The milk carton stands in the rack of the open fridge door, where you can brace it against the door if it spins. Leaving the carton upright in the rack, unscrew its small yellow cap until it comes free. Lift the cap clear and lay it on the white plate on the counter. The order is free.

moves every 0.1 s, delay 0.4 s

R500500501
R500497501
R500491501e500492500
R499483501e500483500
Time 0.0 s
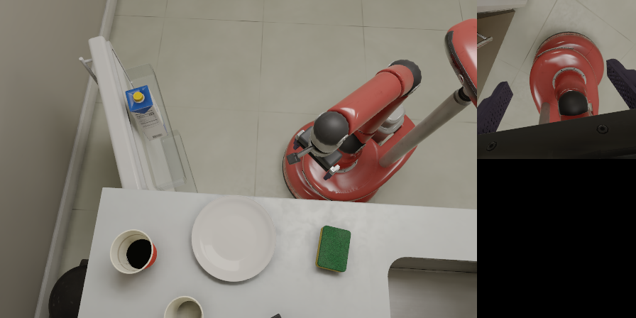C571 R550741331500600500434500575110e611715384

R499476501e500477500
R500472501e498477499
R500474501e499478499
R499477500e499478499
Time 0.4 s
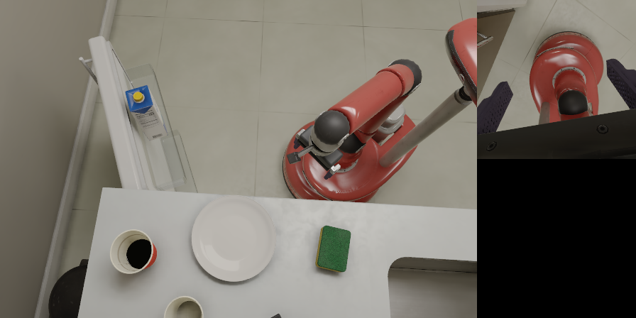C571 R550738331500600500434500575110e611712384

R499480501e500478500
R500478501e500478500
R500478501e501478500
R500479501e501478500
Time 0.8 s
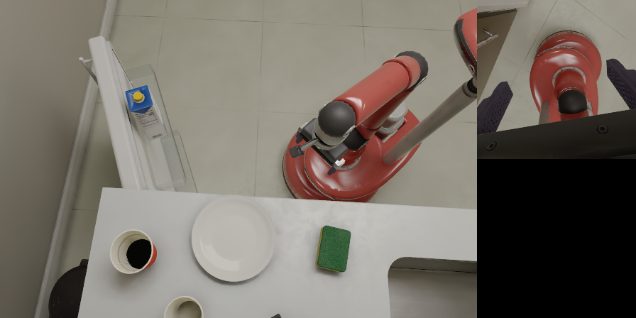C571 R550728331500600500434500575110e611705384

R499484501e502478502
Re502486502
hold
R500500501
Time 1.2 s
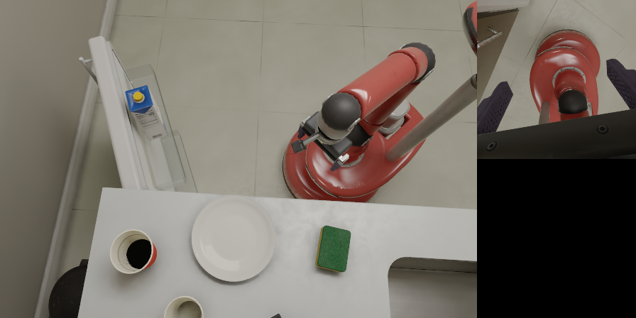C571 R550719331500600500434500575110e611696383

hold
hold
R491498503500503502460
R480498506500507505460
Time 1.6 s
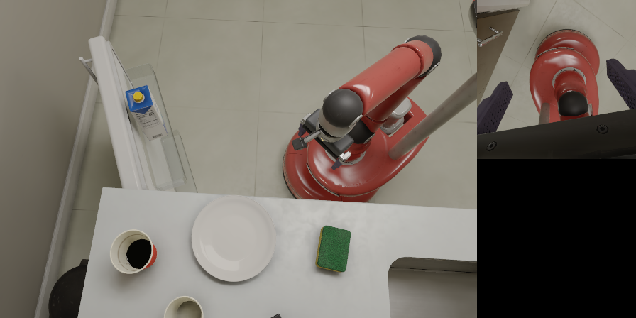C571 R550717331500600500434500575110e611690384

R461497511500513509460
R445496515500517513460
R435496518501520516468
R434496520501521517500
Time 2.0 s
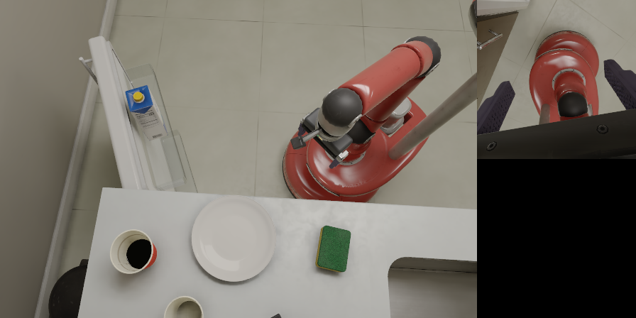C571 R548716332498600500436498577098e611690384

R435496520501522517500
R436496521500522517500
R436496521501521517500
R436496522501521517500
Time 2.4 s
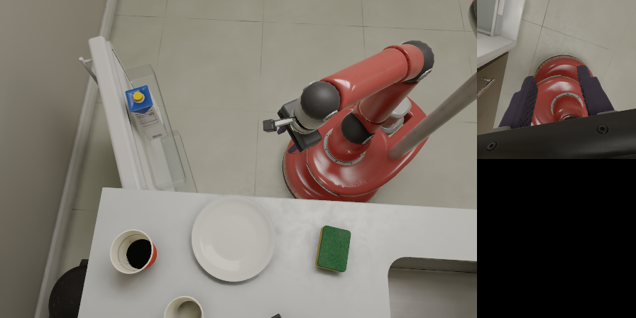C571 R523715338478597505461487591044e604690379

R436497522501522517500
R437497522500522517500
R437497523501521517500
R438497524501521517500
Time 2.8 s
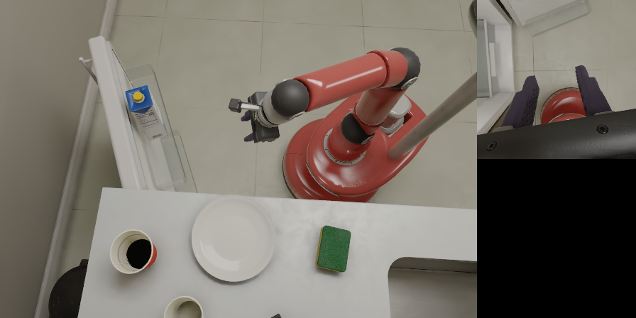C571 R500713345461591514490481598044e597690375

R438498523501521517500
R439498524501521517500
R439499524501521517500
R441499524501521516500
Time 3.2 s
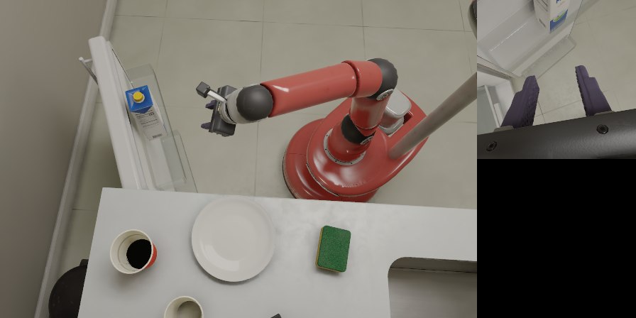C571 R474713354448580529524482595044e584692369

R448499521501519515500
R457499518501516513500
R471498513501511509500
R482499508500506506500
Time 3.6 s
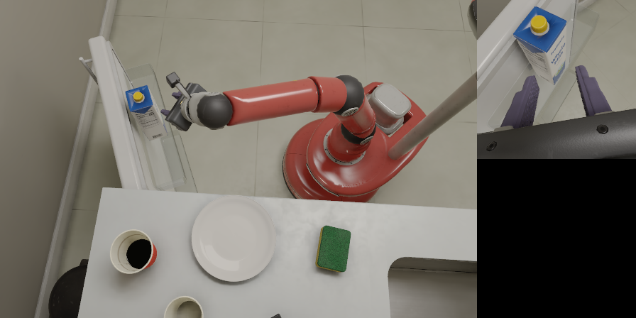C571 R446712365442566548558491581044e559702360

R493498504500503503500
R498498502
hold
hold
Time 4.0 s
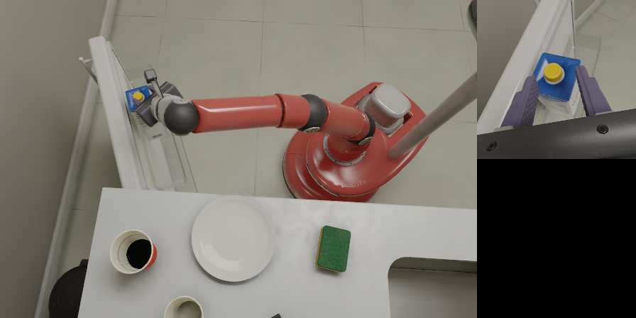C571 R433712370443558558571499570044e543714356

hold
hold
R502499500
R503498500
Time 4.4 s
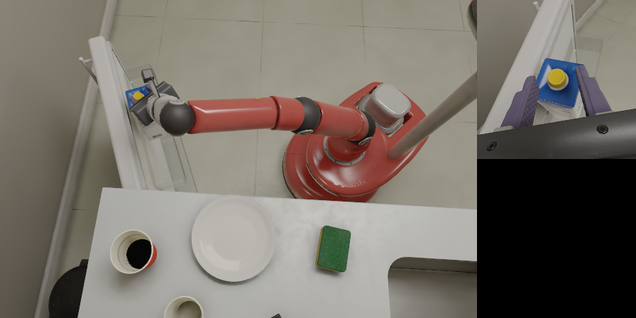C571 R432712371444558559572500569044e541716356

hold
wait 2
R498506503501500502500
R494512505503499503500
R490517508504499504500
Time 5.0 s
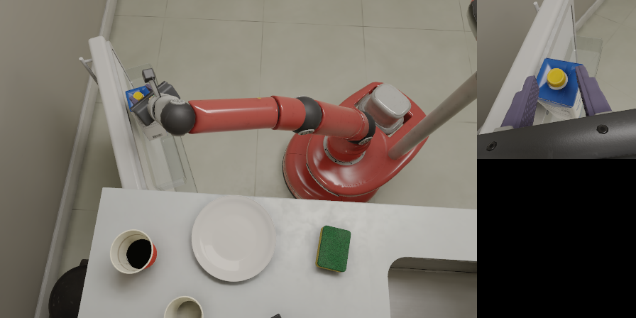C571 R432712370443558559572500569044e542715356

R488518509504499504500
R491515509503500503500
R494509506502500502500
hold
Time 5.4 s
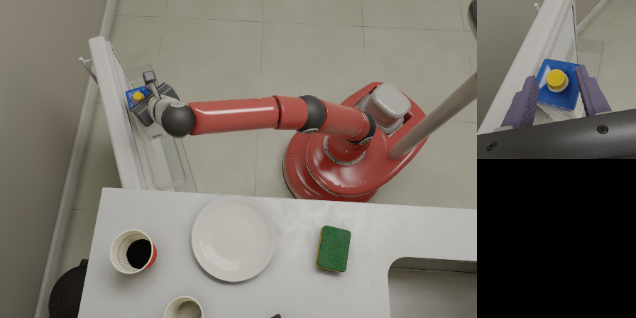C571 R430715372442555560571500570044e544713356

hold
hold
R501499500500500501460
R501499500500500501460
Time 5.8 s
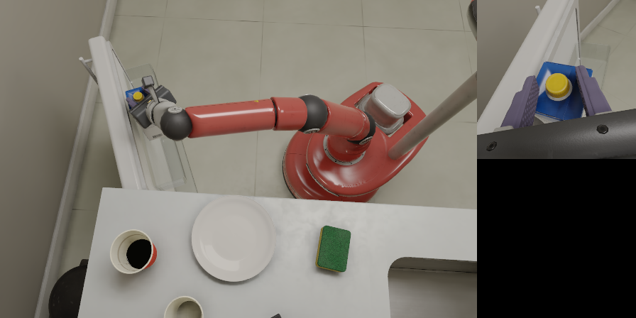C571 R426721375439550562571500570044e545712355

R501499500500500500465
hold
hold
R498499500
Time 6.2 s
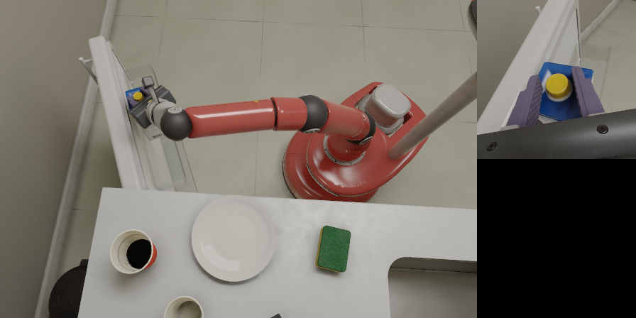C571 R426721375439549562571500570027e545712355

R495499499
R492498497
R490498496
R488499496
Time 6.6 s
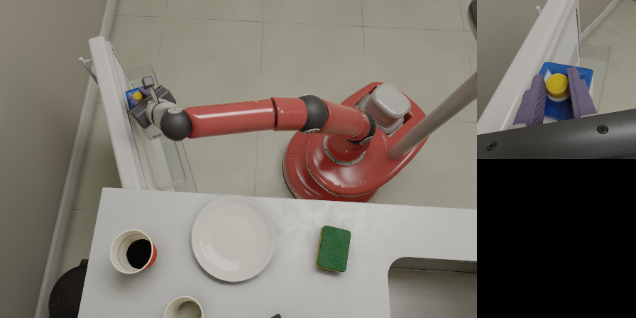C571 R426721375439550562571500570026e545712355

R490500497499499502500
R493502498499498502500
R493504497499496502500
R494506497499492502500
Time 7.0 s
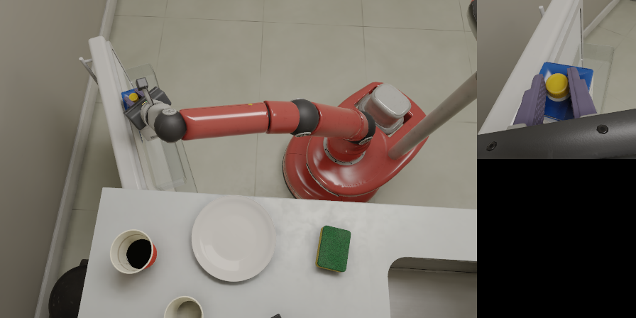C571 R422721373440550562572499570026e539718355

R494507497498487501500
R495507497498482501500
R495507497498479500500
R495508497498477500500
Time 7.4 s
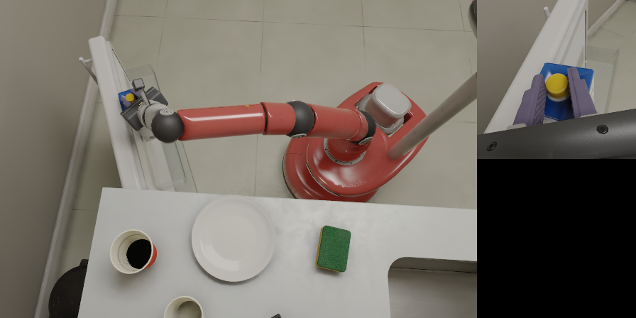C571 R421721373437549561569498573026e539718355

R495508496498475500500
R495508496498472500500
R496508496499470499500
R496508497499472499500
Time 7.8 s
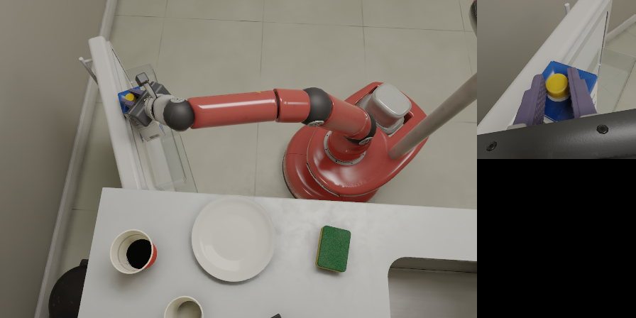C571 R421720373424549542548499588026e549708361

R498508497500474499500
R499508497500473499500
R501507498500470499500
R503506500500468499500
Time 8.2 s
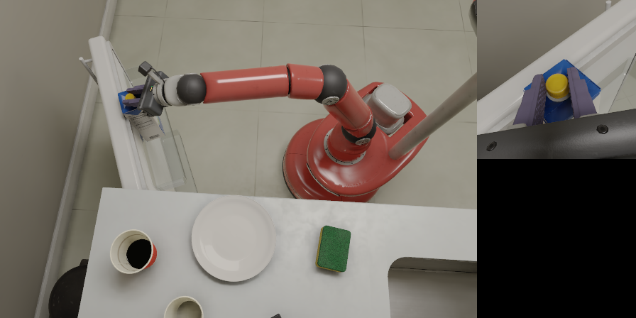C571 R420720372414549514516500599026e556702371

R505505500501467499500e484520552
R506503500501466499500
R507502501502467499500
R507501500502469500500
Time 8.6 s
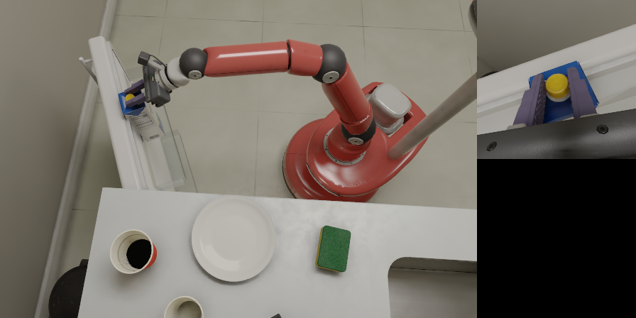C571 R421720371415549480478500597026e557702387

R506500499501474500500
R505499498501481500500
R504499498501488500500
R503500499501494500500
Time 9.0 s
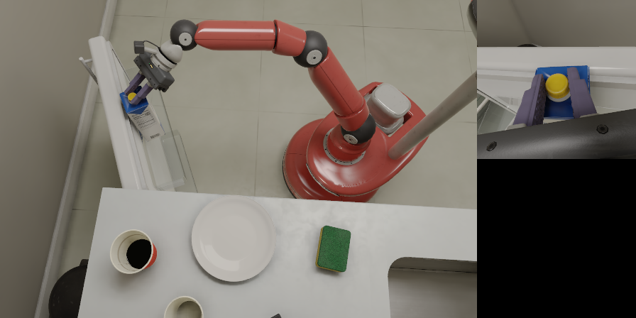C571 R423720371435550442434500575026e545715407

hold
R502500500501499500500
hold
hold
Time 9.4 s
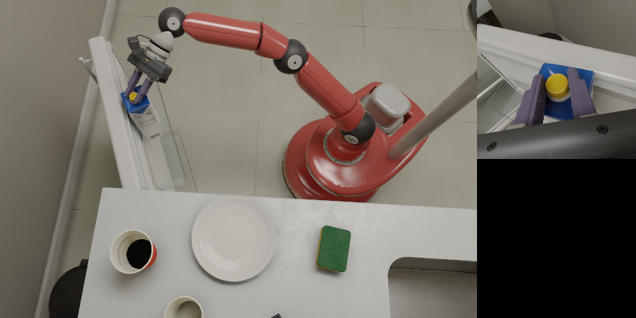C571 R424720371447549431421500561026e537723407

R502499500501506500518
R501499500501514500500
R501497500501526500500
R500498502500535500500
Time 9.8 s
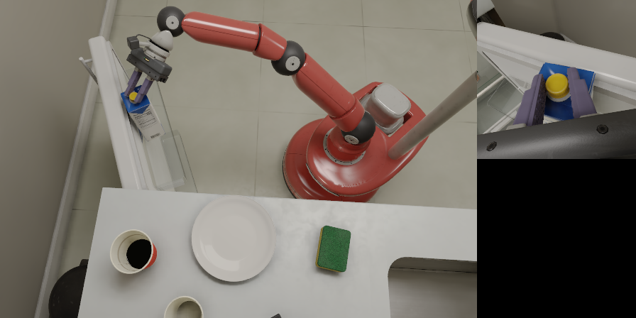C571 R424720371448549431420500560026e535724406

R500499503500539500500
R500500504500539500500
R500499503500537500500
R501497503500535501500
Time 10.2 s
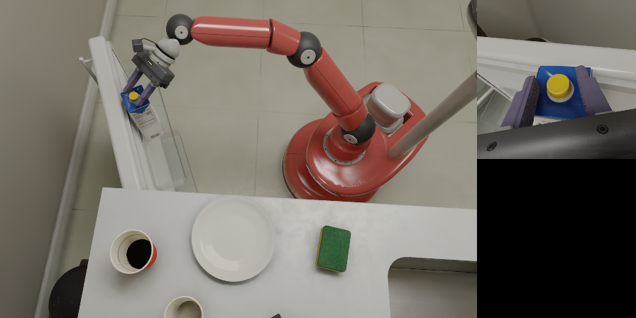C571 R424720371429550451443500582044e551710404

R501496503501534501500
R501497503501535500500
R501497502500538500500
R501498503500541501500
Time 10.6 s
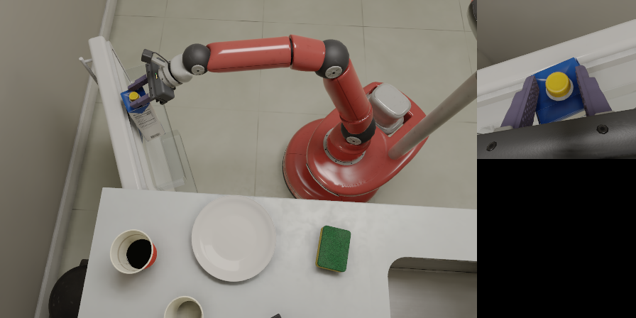C571 R423721373414550492491500600044e560700384

R502497502501542501500
R503498501501539501500
R503498499501530501500
R503499499501519501500
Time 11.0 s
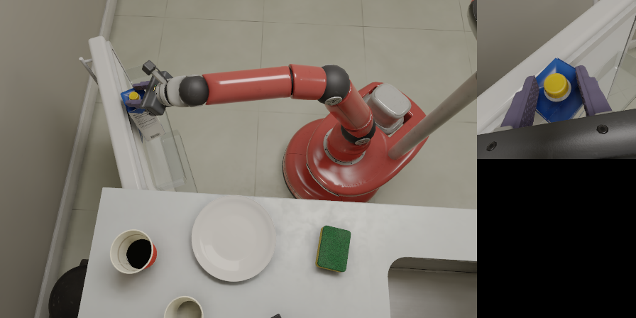C571 R423721374419551529534500594044e558701370

R502499500500509500500
R502499500500503500500
hold
hold
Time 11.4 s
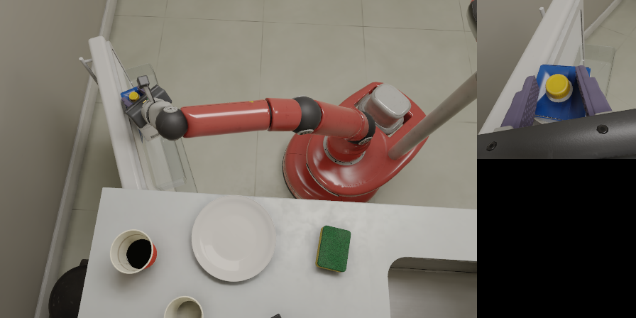C571 R424720374442550565575500566044e539718355

R501499500500500500460
R501500500500500500460
R501500501500500500464
hold
